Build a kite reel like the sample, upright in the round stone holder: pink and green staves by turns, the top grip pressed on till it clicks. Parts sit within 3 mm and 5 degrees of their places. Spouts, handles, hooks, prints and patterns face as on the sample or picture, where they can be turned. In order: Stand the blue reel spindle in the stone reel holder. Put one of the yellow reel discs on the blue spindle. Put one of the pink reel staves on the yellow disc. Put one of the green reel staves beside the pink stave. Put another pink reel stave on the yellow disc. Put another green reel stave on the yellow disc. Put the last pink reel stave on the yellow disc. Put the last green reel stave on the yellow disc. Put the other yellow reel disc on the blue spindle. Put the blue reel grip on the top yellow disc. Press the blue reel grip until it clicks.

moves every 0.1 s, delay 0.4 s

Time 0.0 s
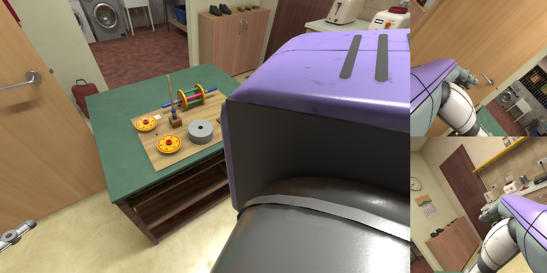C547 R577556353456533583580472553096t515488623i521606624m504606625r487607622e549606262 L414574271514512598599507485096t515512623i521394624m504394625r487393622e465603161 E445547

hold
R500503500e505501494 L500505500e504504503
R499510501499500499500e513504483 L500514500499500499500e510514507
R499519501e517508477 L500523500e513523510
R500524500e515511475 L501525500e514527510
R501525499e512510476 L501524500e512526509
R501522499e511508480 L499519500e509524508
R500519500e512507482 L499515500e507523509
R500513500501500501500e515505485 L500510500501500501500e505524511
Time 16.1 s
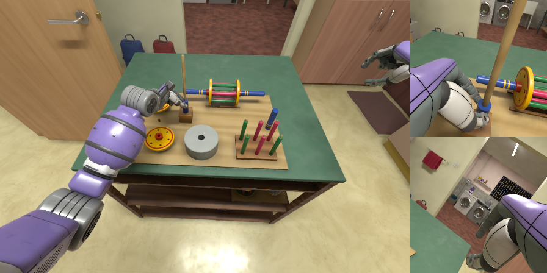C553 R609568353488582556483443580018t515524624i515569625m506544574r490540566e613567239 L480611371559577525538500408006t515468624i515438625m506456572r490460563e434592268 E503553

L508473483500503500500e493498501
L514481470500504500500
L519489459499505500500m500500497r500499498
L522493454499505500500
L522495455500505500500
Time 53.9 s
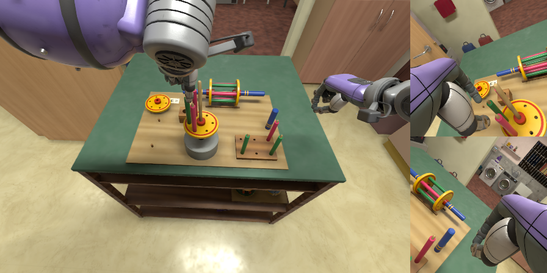C553 R573585335495597524480476595000t516541621i517552622m506544572r490540563e611571238 L488565330502599510532509406015t515474624i515433625m507455568r490458560e420509297 E503553

R497515499 L476502509499518501500m500500502
L476502510500517501500
L476502509500517501500m500500502
L476502509499518501500
L476502509499518501500
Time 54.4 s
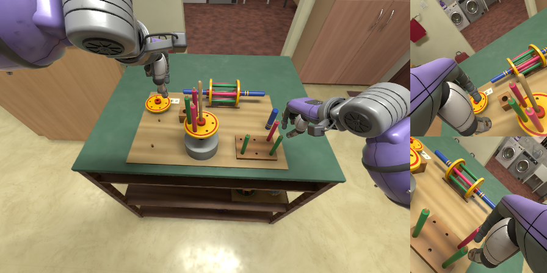C553 R558598328500600506479495598005t515532624i516560625m506544574r490540566e604577244 L475564335503600508498508400017t515476624i515430625m507456572r490460566e400512284 E503553

L477502509500518501500
L477502510500518501500
L476502510500518501500
L476502510500518501500e495501493
L477502509500517502500
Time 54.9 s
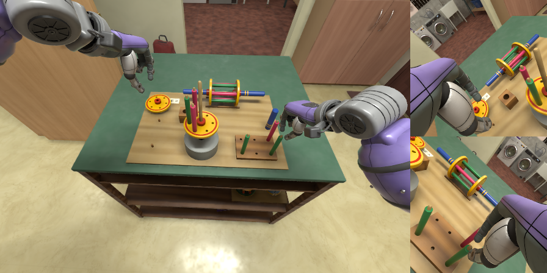C553 R558599328499600505478495598005t515532624i516560625m506544574r490540566e604578244 L462565340504600505465506406017t515476625i515430625m507456574r490460566e389517272 E503553

L482501507500514502500
L487501505499510501500
L494500503500505500500
hold
hold
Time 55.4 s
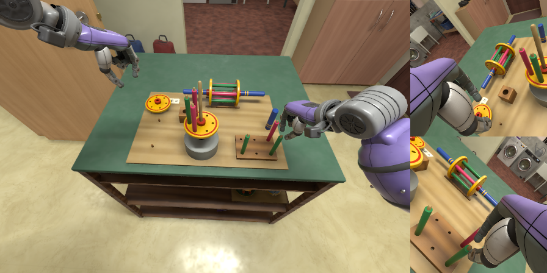C553 R558599328499600505478495598005t515532624i516560625m506544574r490540566e604578244 L449566345504600504437505423017t515476625i515430625m507456574r490460566e385519267 E503553

R499505500
R498509500
R498509500
R499507500t500504500i500498500
R500505500t500506500i500496500
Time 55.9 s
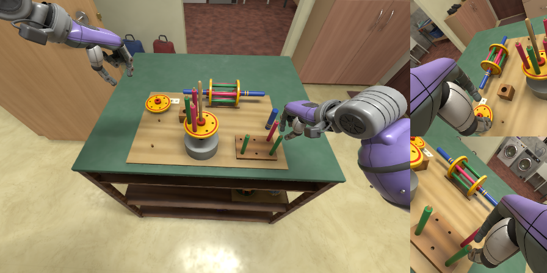C553 R558599328499600505478495598005t515532624i516560625m506544574r490540566e604578243 L446566347503600503430505429017t515476625i515430625m507456574r490460566e385520268 E503553

R500503500
Rt500505500i500496500
Ri500495500
Rt501505498i501495498
Rt501510496i502490496m500500497r500500497
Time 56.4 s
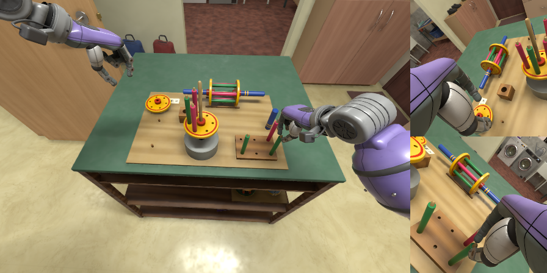C553 R557603328499600505478495598002t515535625i516559625m506544574r490540566e603579242 L446566347503600503430505429017t515476625i515430625m507456574r490460566e385520268 E503553

Rt502515494i503487494
Ri502488495m500500497r500500497
R500499500i502487495m500500497r500500497
R500491500m500500497r500500497
R498481501500499501500m500500497
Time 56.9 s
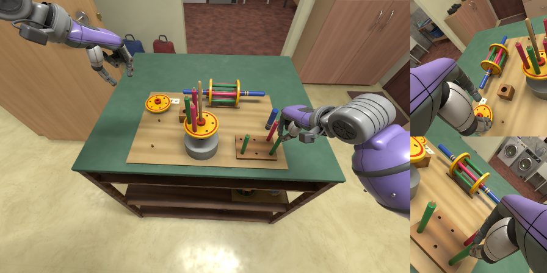C553 R557603328499600505478495598000t515538624i516556625m506544574r490540565e603579242 L446566347503600503430505429017t515476625i515430625m507456574r490460566e385520268 E503553

R487472504499496501500m500500497r500500497
R476466509499493500500
R465467513500491500500m500500497r500501497 L499500500
R458470515500490500500
R455473515500491500500m500500497
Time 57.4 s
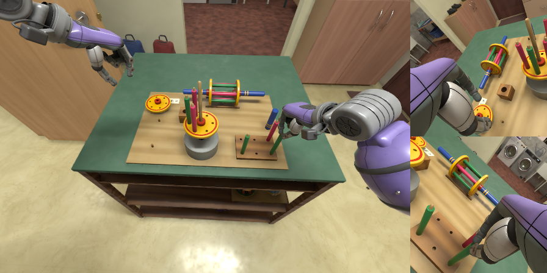C553 R557600328499600505478495597000t515539624i517556625m506544569r490540560e603578244 L446566347503600503430505429017t515476625i515430625m507456574r490460566e385520268 E503553

R455474515500491500500r500501499
R454474515500490500500
R454474515500490501500m500501498r500501499
R455475515500491501500
R455477514501491500500
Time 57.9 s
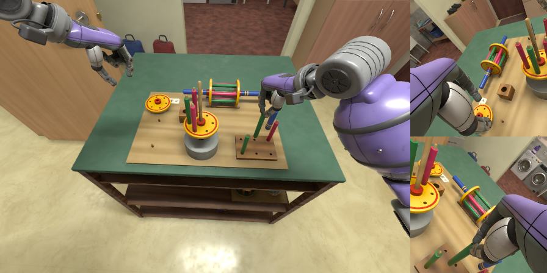C553 R538583334498600504463496593000t515539624i517556625m506544565r490541557e593575265 L446566347503600503430505429017t515476625i515430625m507456574r490460566e385520267 E503553

R457482513501491500500
R462490512500492500500
R475503508500495501500
R490513503501497501500
R498511500
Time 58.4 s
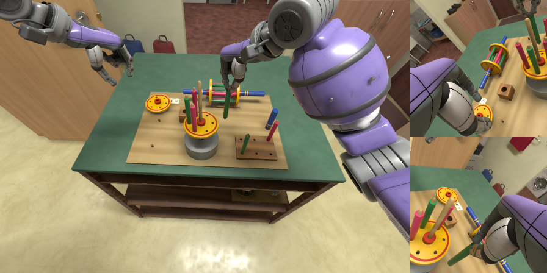C553 R513569342498600503447496585000t515539624i517556625m506545562r490542556e574567285 L446566347503600503430505429017t515476625i515430625m507456574r490460566e385520267 E503553

R500504500
hold
Rt503513496r499501500
hold
R500501500501500499500
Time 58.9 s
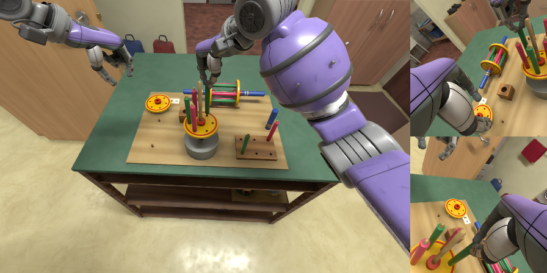C553 R501570346497600503439495579000t515539624i517556625m506545562r490542556e566566288 L446566347503600503430505429017t515476625i515430625m507456574r490460566e385520267 E503553

R500502499
R499503499501500499500t502511496i501489496
R500504500t501506498i500494498
R500505500t501505498i500495498m500500501
R500506500m500500502r501499501
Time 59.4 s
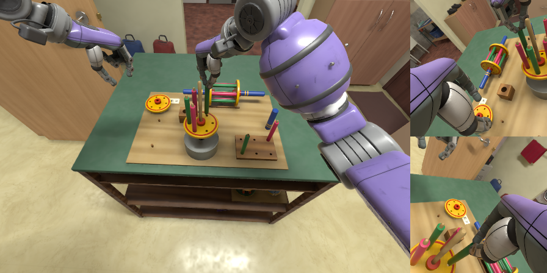C553 R501570346497600504439495579000t516539624i517556625m506545562r489543556e566566288 L446566347503600503430505429017t515476625i515430625m507456574r490460566e385520267 E503553

hold
Rm500499502
hold
Rt501506498i501493498
R501501501
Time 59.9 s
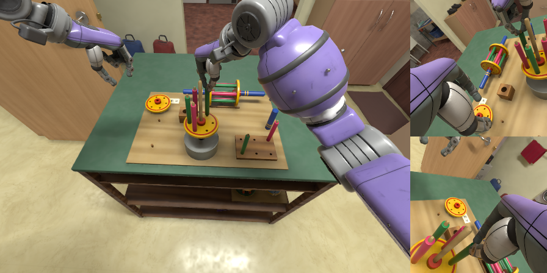C553 R501573346498600505439495579000t516539624i516556625m506545563r489543556e567567287 L446566347503600503430505429017t515476625i515430625m507456574r490460566e385520267 E503553

R502504503497500502500t501507498m500501499
R504507506495500503500t501508498i501492498r499501500
R504509506494500503500t501509497i501491497m500501498r499501499
R504510505495500503500t501510497i502489496
R502510503497500502500t501512496i502488495r500500499
R501511501t501513496i502487495
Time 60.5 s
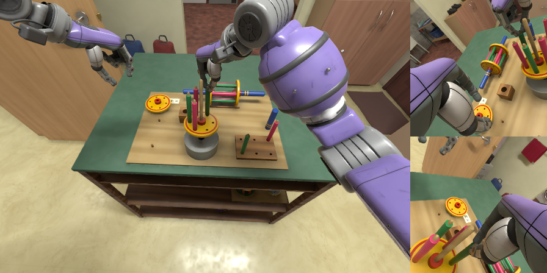C553 R502574347496600503439496579000t516539624i516556625m507545564r490542557e567567287 L446566347503600503430505429017t515476625i515430625m507456574r490460566e385520268 E503553

R500511500
R500511499498500499500t501513495
hold
hold
R500508500t501510497i502490497
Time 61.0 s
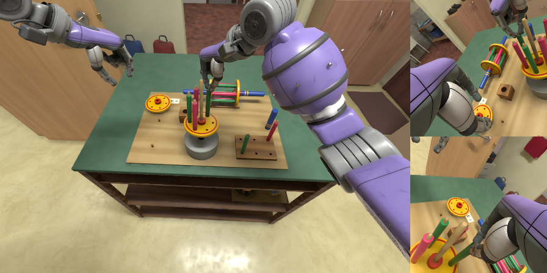C553 R503575349492600498440497580000t516539624i516556625m507545563r489543556e567568287 L446566347503600504430505429017t515476625i515430625m507456574r490460566e385520268 E503553

R500505500t500503499i500497499
R500502499t500499500i500501500
R499498498t500499500i500501500
R499489498t500498500i500502500
R501480498500501500500t500498500i499502500
R509479498501504500500t500497500i499503500m500500501r500500501
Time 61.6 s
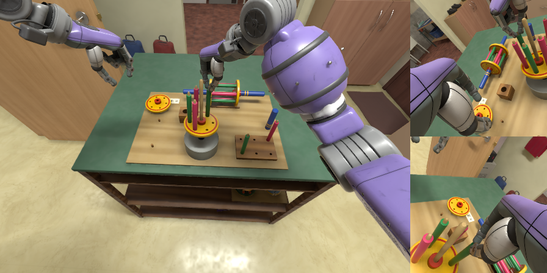C553 R503575349493600497440498580000t515539624i516556625m507545563r489543556e567567288 L446566347503600503430505429017t515476625i515430625m507456574r490460566e385520268 E503553

R520487497501506499500t500496500m500498504r500499505
R533501497501509499500i500502500m500497505
R542514496501511499500m500499505r500499505
R547522495501512499500m500500503r500499505
R547524495501512498500m500500502r500499505
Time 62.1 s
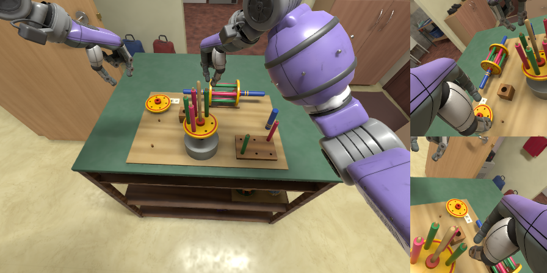C553 R504568347493600497442498581001t515536624i516559625m507545563r489543556e567564289 L446566347503600503430505429017t515476625i515430625m507456574r490460566e385520267 E503553

R546524496501512498500m500500502r500499504
R546524496501513498500m500500502
R547524496501513499500m500500502
R545525496501512499500m500500502
R543529495501512498500m500500502
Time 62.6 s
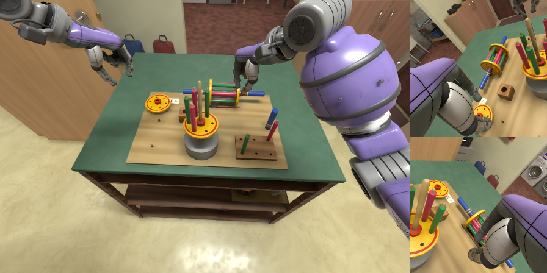C553 R526575345495600501459497591004t515533624i516561625m507543569r490541564e581570279 L446566347503600503430505429017t515476625i515430625m507456574r490460566e385520267 E503553

R538531496501512498500m500500502
R524529498500509499500m499500502
R511525499500505499500m499501502
R503514500
R500505500
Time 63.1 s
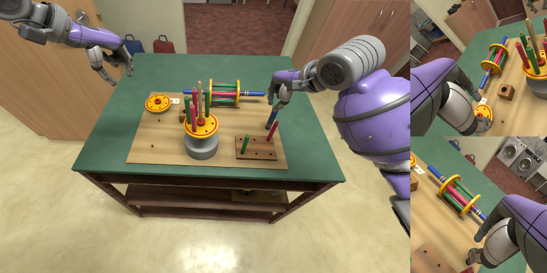C553 R552589343498600504482496598004t515533624i516561625m507543572r490541566e595576262 L446566347503600503430505429017t515476625i515430625m507456574r490460566e385520267 E503553

hold
R499500500500501500500
hold
R500500500
hold
